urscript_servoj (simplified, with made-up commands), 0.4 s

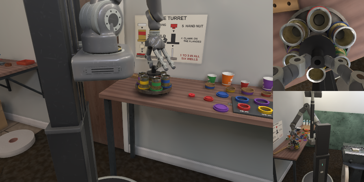R joints -40 29 18 121 -27 37 119, 316 378 166, 1 0 -100, 54 -84 0, 19, tips 0 -24 175, 30 124 158, 0 18 177, -30 126 156. Torso joints 890. Base. Camera 115 -693 458, 8 92 -39, 100 -9 -1
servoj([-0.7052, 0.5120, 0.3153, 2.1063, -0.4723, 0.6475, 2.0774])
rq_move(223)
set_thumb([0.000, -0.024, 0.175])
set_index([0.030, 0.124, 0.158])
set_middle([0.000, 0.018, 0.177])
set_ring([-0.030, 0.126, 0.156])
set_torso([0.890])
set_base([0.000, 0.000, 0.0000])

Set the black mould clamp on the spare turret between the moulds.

servoj([-0.7240, 0.5495, 0.2936, 2.1058, -0.4792, 0.6027, 2.1060])
rq_move(248)
set_thumb([0.000, -0.002, 0.166])
set_index([0.030, 0.125, 0.157])
set_middle([0.000, -0.015, 0.161])
set_base([0.000, 0.000, 0.0001])
